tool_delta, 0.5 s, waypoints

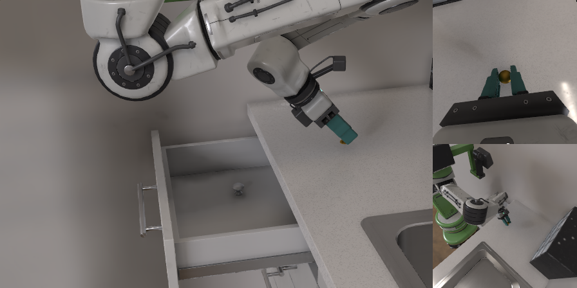R 231 571 1133, 66 74 11, 17 0 -99, 26. Camera 761, -2 46 89, 100 5 0

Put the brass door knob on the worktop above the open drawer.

R489500525501500499474
